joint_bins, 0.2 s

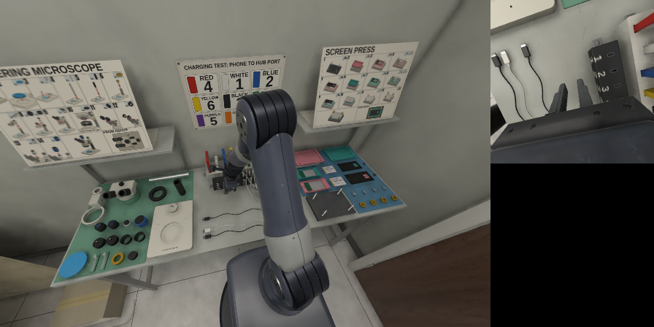R joints -12 41 101 27 33 80, 466 138 85, 7 26 -96, 100 -1 7, 22. Torso joints 538. Base. Head -12 48. Camera 18 137 762, 65 -14 -74, -21 -98 0

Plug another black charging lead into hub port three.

141 136 149 217 136 30 50 128 128 128 128 128 128
